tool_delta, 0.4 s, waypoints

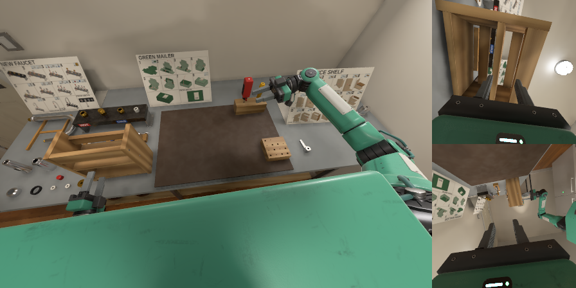R 177 422 503, -95 26 -16, 16 -1 -99, 40. L -456 536 179, -14 1 99, 1 -100 2, 50. Base. Head -9 58. Camera 702, 0 85 53, 100 0 0

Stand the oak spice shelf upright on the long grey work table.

R500500500500500500500 L499516487500500500500 B500500500
